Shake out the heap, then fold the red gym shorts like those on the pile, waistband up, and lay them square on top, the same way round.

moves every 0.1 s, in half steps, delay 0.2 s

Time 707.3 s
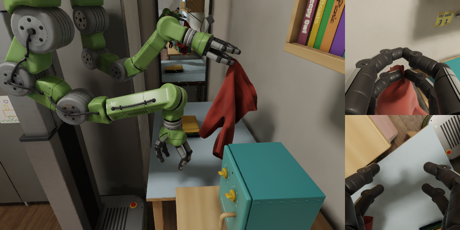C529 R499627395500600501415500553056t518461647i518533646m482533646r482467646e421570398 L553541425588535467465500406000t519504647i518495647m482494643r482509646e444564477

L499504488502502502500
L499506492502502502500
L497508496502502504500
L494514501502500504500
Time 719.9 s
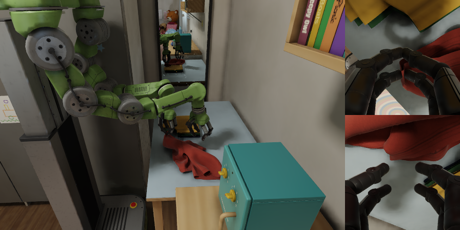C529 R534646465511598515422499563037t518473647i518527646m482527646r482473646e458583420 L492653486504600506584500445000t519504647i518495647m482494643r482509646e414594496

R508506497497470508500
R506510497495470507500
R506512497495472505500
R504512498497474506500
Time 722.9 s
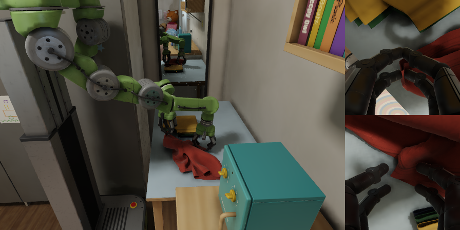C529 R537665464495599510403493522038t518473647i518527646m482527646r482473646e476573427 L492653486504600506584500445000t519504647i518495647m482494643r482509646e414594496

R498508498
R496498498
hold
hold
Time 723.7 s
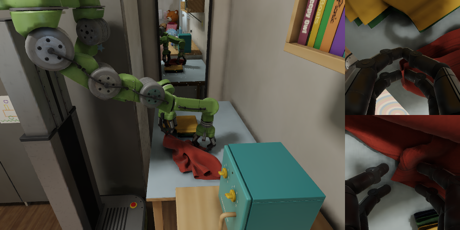C529 R537666465495599510403493522038t518473647i518527646m482527646r482473646e477572428 L492653486504600506584500445000t519504647i518495647m482494643r482509646e414594496

hold
R498500498i500497500
R496502500t500502500i500495499m500498500r500502500
Rt500506498i500489496m500491498r500509498
R494504499t500514496i500479493m500481495r500519495
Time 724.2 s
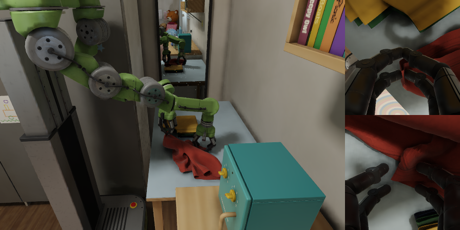C529 R538666465495599510403493522037t518473647i518527647m482527646r482473646e477571428 L492653486504600506584500445000t519504647i518495647m482494643r482509646e414594496

R494502497t500521492i500468486m500471488r500529488
Rt500520492i500471487m500473488r500527488
R496498498t500508498i500486496m500490497r500510497
R496498500t500504501i500493500m500496501r500504501
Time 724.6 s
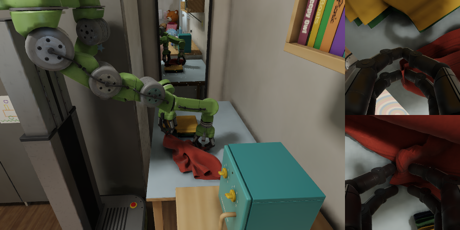C529 R537667465495599510403493522001t518490641i518507640m482506640r482494640e477572428 L492653486504600506584500445000t519504647i518495647m482494643r482509646e414594496

R494500499t500502502i500497501m500500502r500500502
R494500499t500505500i500494499m500496500r500504500
R492502499t500503499i500496499m500498500r500502500
Rt500503500i500497500m500499501r500501501
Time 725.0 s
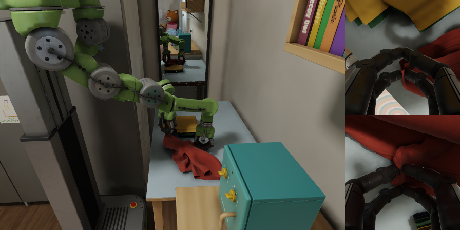C529 R537666465495599510403493522001t518489644i518507643m482507642r482493642e476572428 L492653486504600506584500445000t519504647i518495647m482494643r482509646e414594496

Rt500501500i500499500m500501501r500499501
Rt500510496i500487495m500488495r500512495
R492504499t500522488i500471483m500472483r500528483
Rt500530481i500462471m500463472r500537472
Rt500531481i500462471
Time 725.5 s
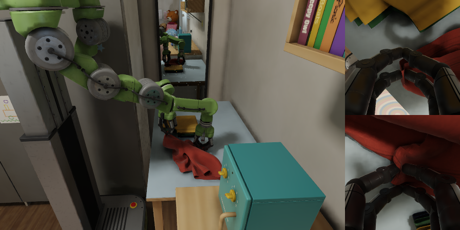C529 R536666465495599510403493522000t518490645i518506643m482506643r482494643e476573428 L492653486504600506584500445000t519504647i518495647m482494643r482509646e414594496

hold
R496502498
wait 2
R495494495500502500500 L500496498
R495486495500504500500 L500496498500502500500
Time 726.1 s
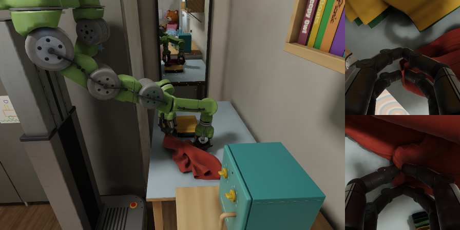C529 R536667465495599510403493522000t518491645i518506643m482505643r482495643e475573428 L492653486504600506584500445000t519504647i518495647m482494643r482509646e414594496

R495478493500504498500 L500494498
R497474494500506498500 L500494498500504500500
R497472492500506498500 L502492496500504500500
R497470492500506498500 L502490496500504500500
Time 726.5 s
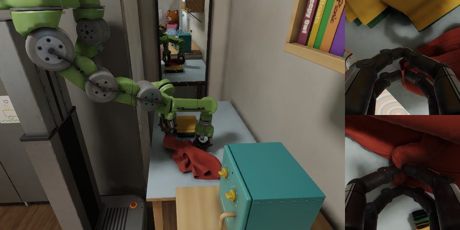C529 R536664464496599510403494524000t518491645i518506643m482505643r482495643e472576426 L492652486503600505583500444000t519504647i518495647m482494643r482509646e414593496

R495470489500506498500 L502490496500506498500
R497470490500508498500 L502490496500506498500
R497468488500508498500 L504488497500506500500
R497468488500510500500 L504484497502508500500
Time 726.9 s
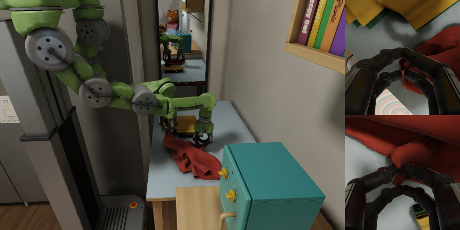C529 R536657463498599510405495530000t518491645i518506643m482505643r482495643e468578423 L493650485504600505580499441000t519504647i518495647m482494643r482509646e415593496

R498468486500510500500 L504480497502508500500
R498468484500510498500 L504478497500508500500
R496466481502510498500 L506476497500510500500
R498466480502512498500 L509474495500512498500
